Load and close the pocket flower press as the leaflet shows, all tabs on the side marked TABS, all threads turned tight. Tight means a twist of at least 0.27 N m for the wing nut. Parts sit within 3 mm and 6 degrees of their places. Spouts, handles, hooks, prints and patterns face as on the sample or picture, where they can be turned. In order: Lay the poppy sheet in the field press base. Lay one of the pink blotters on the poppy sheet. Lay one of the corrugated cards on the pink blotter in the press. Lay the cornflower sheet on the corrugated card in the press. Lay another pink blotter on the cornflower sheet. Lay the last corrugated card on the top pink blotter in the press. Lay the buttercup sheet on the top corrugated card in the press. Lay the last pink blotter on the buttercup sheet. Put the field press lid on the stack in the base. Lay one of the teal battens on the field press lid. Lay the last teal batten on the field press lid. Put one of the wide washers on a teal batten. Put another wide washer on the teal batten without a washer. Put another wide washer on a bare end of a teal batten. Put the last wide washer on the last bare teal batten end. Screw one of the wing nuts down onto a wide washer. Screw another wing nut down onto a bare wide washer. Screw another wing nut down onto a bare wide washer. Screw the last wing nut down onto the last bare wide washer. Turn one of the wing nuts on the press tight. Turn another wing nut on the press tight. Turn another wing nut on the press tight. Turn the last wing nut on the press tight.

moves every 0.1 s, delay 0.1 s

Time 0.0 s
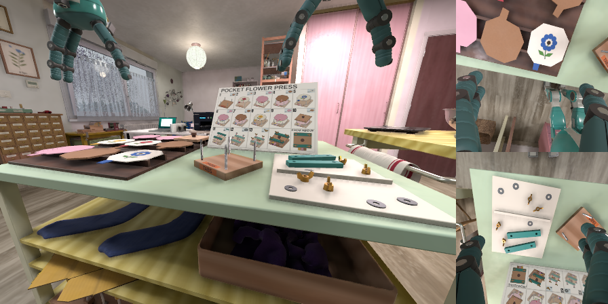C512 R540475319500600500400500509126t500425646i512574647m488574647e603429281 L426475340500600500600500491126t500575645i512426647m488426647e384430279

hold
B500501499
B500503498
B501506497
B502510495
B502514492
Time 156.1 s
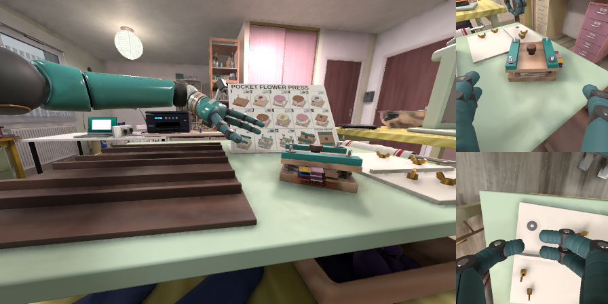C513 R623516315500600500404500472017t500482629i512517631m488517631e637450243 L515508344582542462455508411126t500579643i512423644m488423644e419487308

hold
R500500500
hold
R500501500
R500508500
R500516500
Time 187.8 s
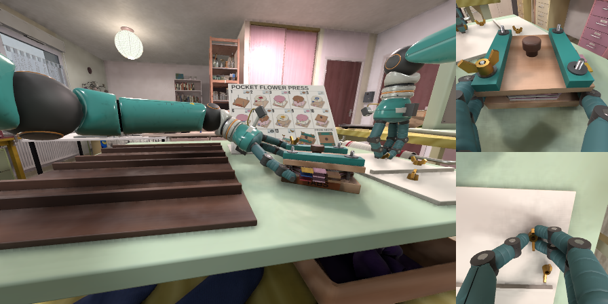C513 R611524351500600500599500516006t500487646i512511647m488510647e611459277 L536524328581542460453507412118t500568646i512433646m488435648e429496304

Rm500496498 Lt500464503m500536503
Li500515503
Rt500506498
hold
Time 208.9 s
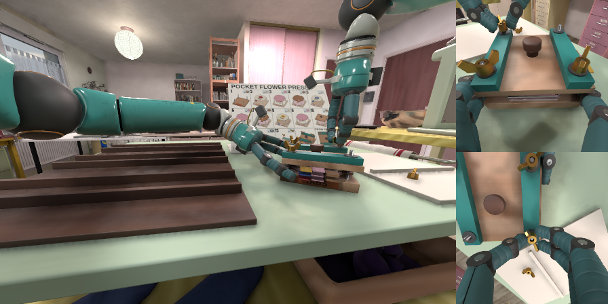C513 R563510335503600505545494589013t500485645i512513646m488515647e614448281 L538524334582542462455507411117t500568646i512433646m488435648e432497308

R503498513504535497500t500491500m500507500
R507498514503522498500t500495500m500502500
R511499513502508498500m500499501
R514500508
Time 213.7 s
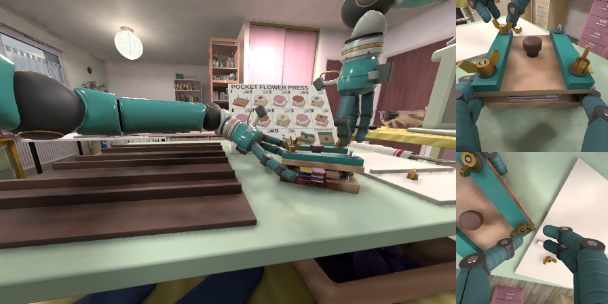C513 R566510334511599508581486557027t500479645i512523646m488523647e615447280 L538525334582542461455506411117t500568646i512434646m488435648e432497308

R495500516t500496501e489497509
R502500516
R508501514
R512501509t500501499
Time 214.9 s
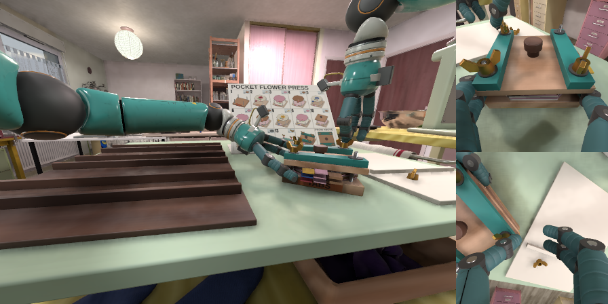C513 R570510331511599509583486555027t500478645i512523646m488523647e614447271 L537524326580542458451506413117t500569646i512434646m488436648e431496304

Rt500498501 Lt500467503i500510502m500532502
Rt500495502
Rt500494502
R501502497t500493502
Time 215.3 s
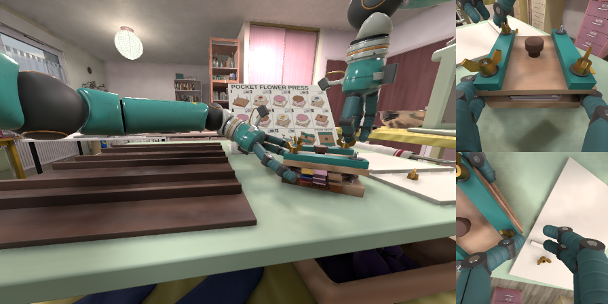C513 R569509329511599509583486555024t500482644i512523646m488523647e614447270 L537524326580542457450507414117t500570645i512436647m488437648e431496304

R500502499t500492502 Lt500467504i500508502m500530502
R499503501t500491502
R498501503t500491502
R498497504499498500500t500491502
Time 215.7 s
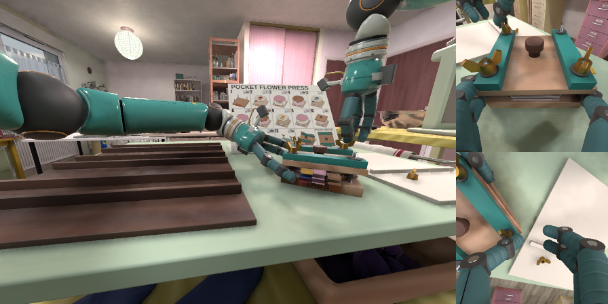C513 R569510329511599509583486555026t500480644i512523646m488523647e614447271 L536524326580542457450506413117t500570645i512436647m488437648e430496304

R501488500499492500500t500491502
R506479494499484501500t500500501i500497500m500495499
R515483485497469501500t500504500i500496500e516493479
R522493481496455502500m500495500e522498472 Lt500466503
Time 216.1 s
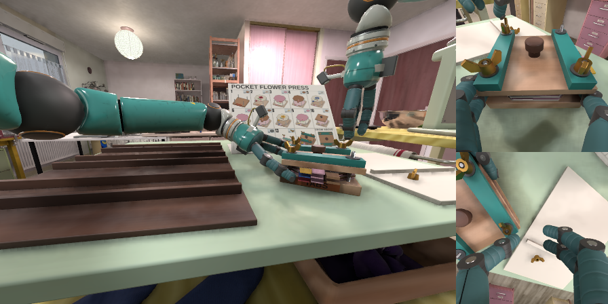C513 R572505336509599509574487566032t500474646i512522646m488522647e617446277 L538525333582542460454507412117t500570645i512435647m488437648e432497308

R525500479495449502500t500507499i500496500m500496500e523502470
R526501479495447501500t500506500i500496501m500496501
R525500480495447501500t500505500i500496500m500496500
R523504480495449500500t500503499i500498499m500498499
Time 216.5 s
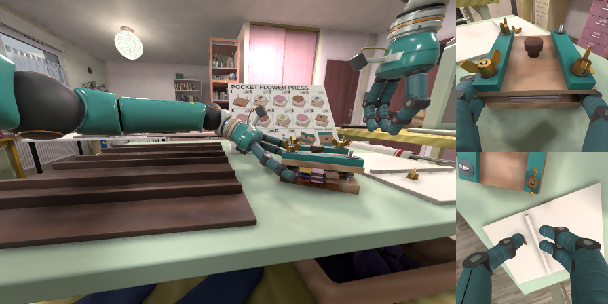C513 R582503327501600507511493599018t500482645i512518646m488517647e627446265 L538525333582542461454507411117t500569645i512435647m488436648e432497308

R520518483496457499500t500511496i500491497m500491497
R515532488497468499500t500504499i500498499m500497499 Lt500468504
R508534494498483500500t500508497i500494498m500494498
R502528498499494500500t500495502i500502502m500503502e501503500
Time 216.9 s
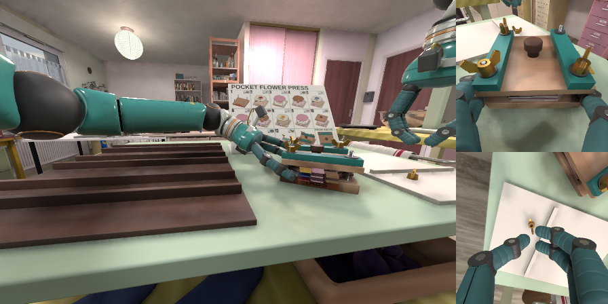C513 R588510313500600501451499587004t500490643i512511645m488511645e628449250 L536524328581542460453506412117t500569645i512434646m488436648e430496304

R499516500e499502503
Ri500503502e500502501
hold
Rm500501500
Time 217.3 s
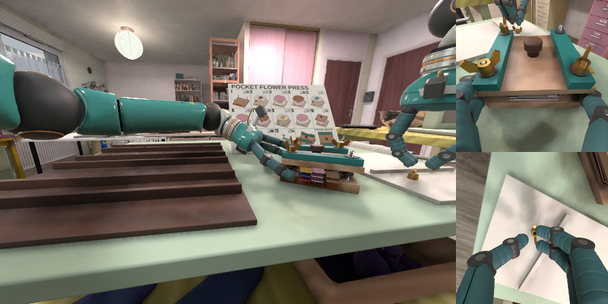C513 R591518319500600500444500583010t500486645i512513647m488513647e632451258 L538525334582542461455506411117t500569645i512434646m488436648e432497308

Rt500498500i500502500m500503500 Lt500466504i500510502
hold
Ri500502500m500502500
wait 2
R501506502
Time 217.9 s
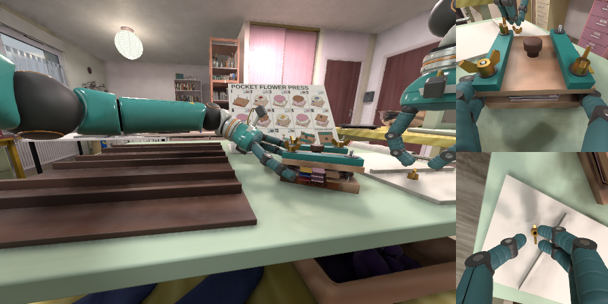C513 R591518319500600500445500583015t500484645i512515647m488516647e632451258 L538524334582542461455506411117t500569646i512434646m488435648e432497308

R502511503 Lt500466503i500511502m500533502
R501512502
R500511501
R500509500
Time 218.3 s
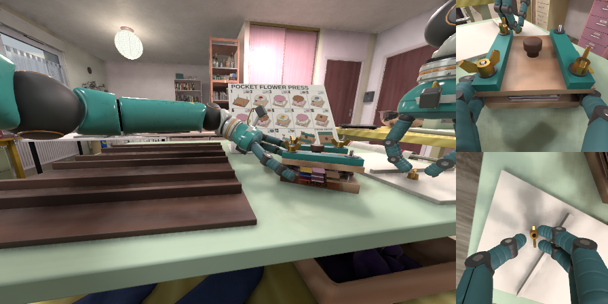C513 R591522320500600500445500583015t500484645i512516647m488516647e632452259 L538524334582542461455506411117t500569646i512434646m488435648e432497308

R500506500
Lt500468503i500510502m500532502
R500501500
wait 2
Rt500504500i500495500m500495500
Lt500469503i500510502
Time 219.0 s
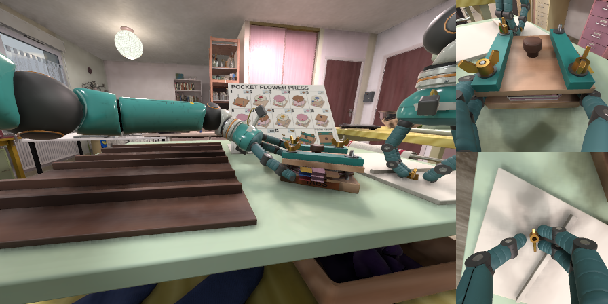C513 R591524320500600500445500583015t500484645i512516647m488515647e632453259 L538525334582542461455506411117t500568646i512434646m488435648e432497308

Rt500504500i500495500m500495500
Rt500504500i500495500m500495500
Rt500499500i500495500m500495500 Lt500470504m500531503
Rt500501499i500499499m500499499
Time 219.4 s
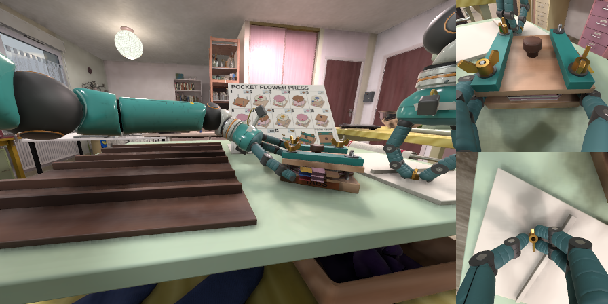C513 R591524320500600500445500583006t500487646i512511647m488511647e632453259 L538525334582542462455507411117t500568646i512433646m488435648e432497308

Rt500505498i500497498m500497498
Rt500508497i500497498m500497498 Lt500468503
Lt500467503m500533502
Rm500496499
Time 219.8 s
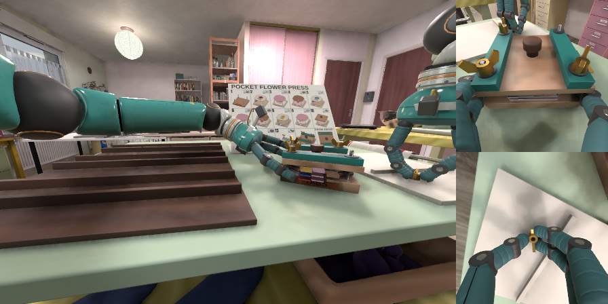C513 R591524320500600500445500583005t500488645i512510646m488510646e632453259 L538525334582542462455507411117t500569646i512433646m488435648e432497308

hold
Ri500496498
hold
R500494501
R500481501
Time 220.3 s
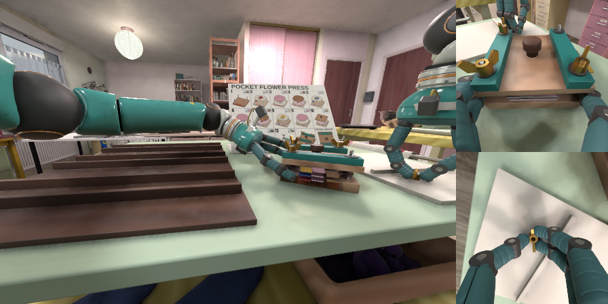C513 R591524320500600500445500583005t500488645i512510646m488510646e632453259 L538525334582542462455507411117t500568646i512433646m488435648e432497308

R500467501
R501456500
R491457498500509500500i500496499m500495498
R474469495500525500500
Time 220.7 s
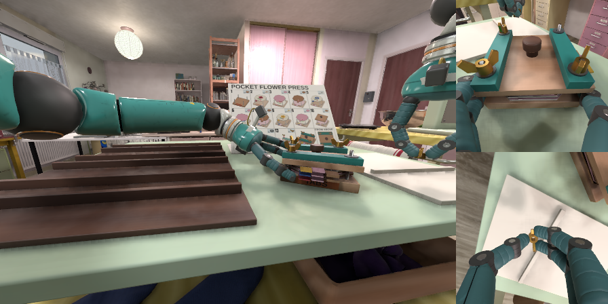C513 R591511320500600500445500583005t500488645i512510646m488511647e632450257 L538525334582542462455507411117t500568646i512433646m488435648e432497308

R461483492499537499500e490490515
R456494490499544499500e488491518
R453500489500546500500e487495520
R453502489500546501500e484495522
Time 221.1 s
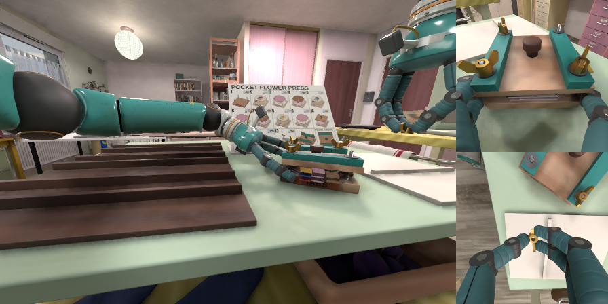C513 R574502310500600500494500600005t500488645i512510646m488511647e624445255 L536525328581542460453507412118t500568646i512433646m488435648e429496304

R459504491500542501500e484496521
R471509494500530500500e488498516
R484511496500517500500
R494507498500507501500 Lt500469503i500511503
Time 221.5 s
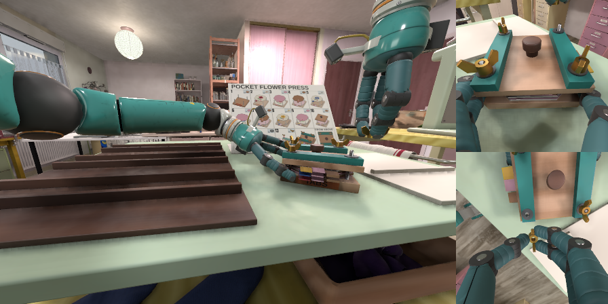C513 R559504312500600500548500588005t500488645i512510646m488511647e621444272 L538525334582542462455507411118t500568646i512433646m488434647e432497308

hold
hold
Lt500467503i500512503m500534503
hold
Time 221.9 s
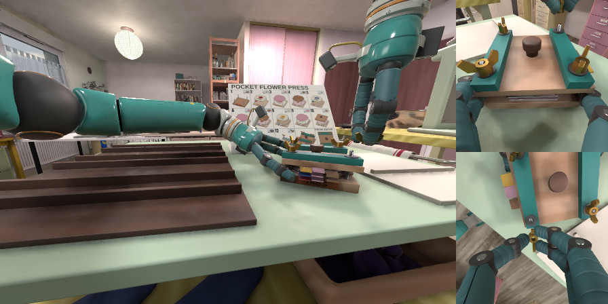C513 R557506312500600500554500584005t500488645i512510646m488511647e621444272 L538525334582542462455507411118t500568646i512433646m488435648e432497308

hold
R494503503
R488505506
R489506506
R494505503
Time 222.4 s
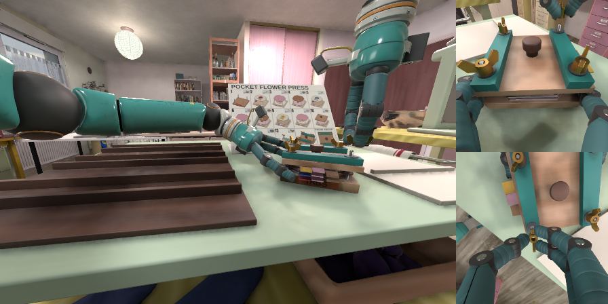C513 R554507313500600500554500584005t500488645i512510646m488511647e619445275 L538525334582542462455507411118t500568646i512433646m488434648e432497308

R498505501
R499505500
R500506500
R500505500
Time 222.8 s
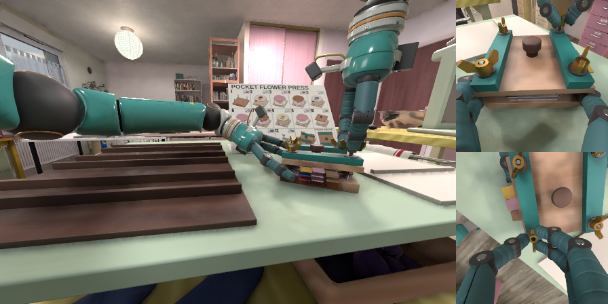C513 R553509314500600500554500584005t500488645i512510646m488510646e618446277 L538525334582542462455507411118t500568646i512433646m488434648e432497308

R500503500
hold
hold
R500501501500522500500
R500501501500543500500
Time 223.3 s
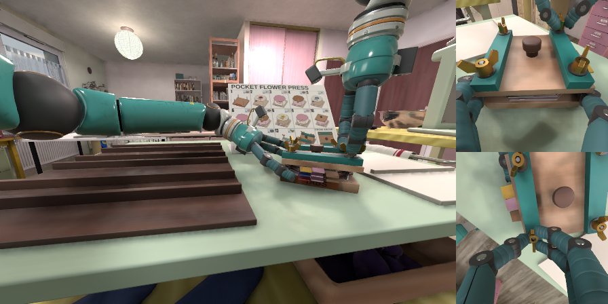C513 R553511314500600500554500584005t500488645i512510647m488510646e618446277 L538525334582542462455507411118t500568646i512433646m488434648e432497308

R500500501500550500500e497494500
R500500501499547500500t500503499i500499500m500496499
R500500501500529499500t500501500m500499500
R500500502500510498500t500499500i500501500m500501500
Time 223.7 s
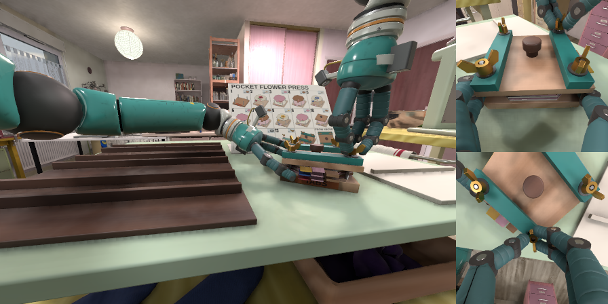C513 R553510314500600500595500532005t500488645i512509646m488511647e617445277 L538525334582542462455507411117t500568646i512433646m488434648e432497308

R500500504500502496500t500498500i500502500m500502500
R501499507501500496500t500497500i500504500m500503500
R503499510501499496500t500496500i500505500m500504500
R507499511501500495500t500490500i500512500m500510500
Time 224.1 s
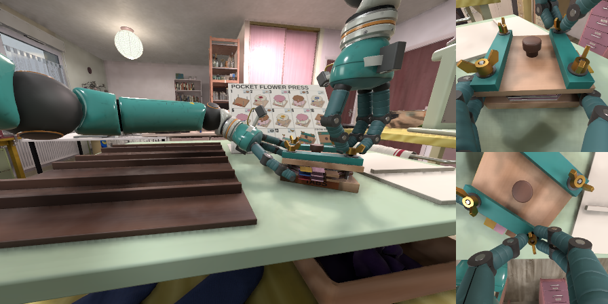C513 R553510316504600501597496523009t500486645i512511646m488513647e615444279 L538525334582542462455507411117t500568646i512433646m488434648e432497308

R512498510501500495500t500491500
R516498507501500496500t500492499
R517499502501500497500 Li500513503m500535503
R516499496501500497500
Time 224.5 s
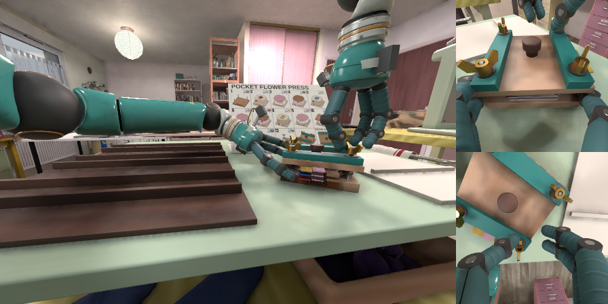C513 R558509320511599502597489523031t500473646i512521647m488522647e614444279 L538525334582542462455507411118t500568646i512433646m488434648e432497308

R513500490
R508501485t500504499
R501501483t500504500
R495501484t500503500
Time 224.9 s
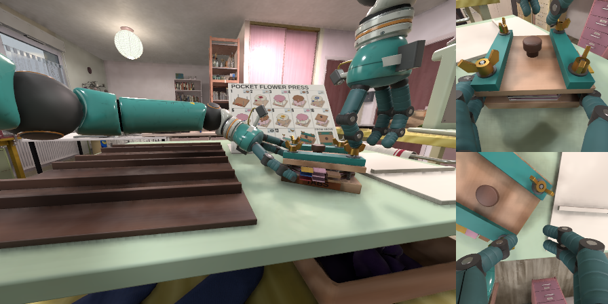C513 R564509317513599503597486522033t500472645i512523647m488523647e618443275 L538524333582542461455507411117t500568646i512433646m488435648e432497308

R490501487t500502501e497495501
R486501491
R483501497t500497501
R483501503t500495502
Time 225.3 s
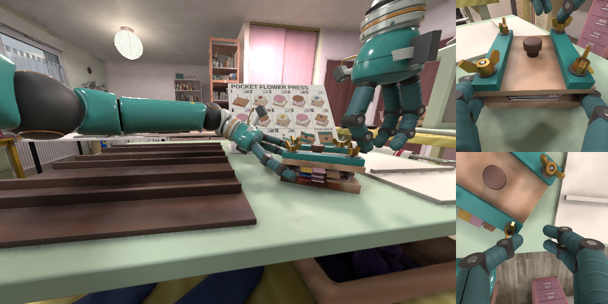C513 R560509312514599503597486522026t500480644i512523647m488523647e617442275 L538524333582542461454507411117t500568646i512434646m488435648e432497308

R486501510t500492502
R490501514t500491502
R497502516t500492502
R503501516t500495501
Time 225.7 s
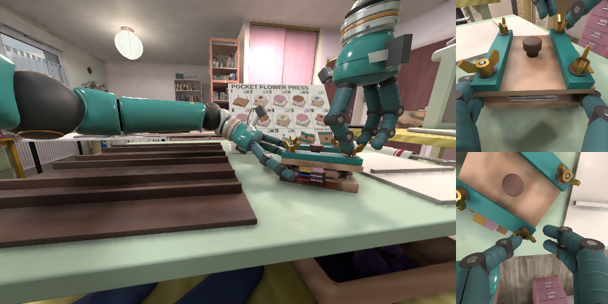C513 R555509315514599503596486523030t500476645i512523647m488523647e613442280 L538524334582542462455507411117t500568646i512434646m488435648e432497308

R509500513
R513500508t500501500
R515501501
R515501496t500504499
